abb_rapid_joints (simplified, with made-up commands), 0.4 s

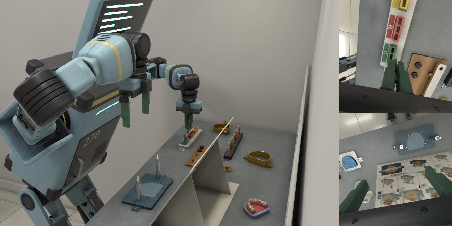R joints 152 37 -85 116 -51 100 -96, 339 -135 334, 0 0 -100, 0 100 0, 110. L joints 93 93 -67 137 -89 90 135, 315 396 96, 0 1 -100, 100 2 0, 5. Torso joints 423. Base. Camera 795 -964 693, -36 86 -35, 92 39 0
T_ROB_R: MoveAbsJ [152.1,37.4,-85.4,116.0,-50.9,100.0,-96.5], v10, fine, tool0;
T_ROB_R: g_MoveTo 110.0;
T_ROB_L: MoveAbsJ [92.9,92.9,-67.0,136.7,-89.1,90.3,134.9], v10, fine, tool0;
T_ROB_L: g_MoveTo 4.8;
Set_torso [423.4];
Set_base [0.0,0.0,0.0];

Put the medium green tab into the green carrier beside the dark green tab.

T_ROB_L: MoveAbsJ [90.8,93.6,-68.6,138.5,-91.3,87.5,136.2], v50, fine, tool0;
T_ROB_L: g_MoveTo 0.0;
